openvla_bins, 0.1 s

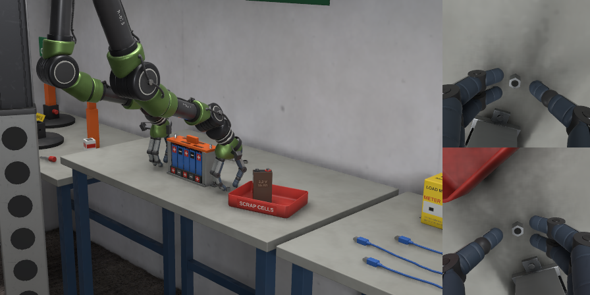R 23 115 2097, 0 96 28, -89 13 -45, 30, tips 0 -24 146, 12 23 147, -12 23 147. L -211 45 2342, 0 96 27, 54 -23 81, 29, tips 0 24 146, 12 -22 147, -12 -23 147. Base. Camera 708, 0 -96 -27

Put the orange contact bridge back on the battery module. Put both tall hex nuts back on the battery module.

128 128 128 128 128 128 61 128 128 128 128 128 128 128 128 128 128 128 128 128 128 128 60 128 128 128 128 128 128 128 128 128 128 128 128
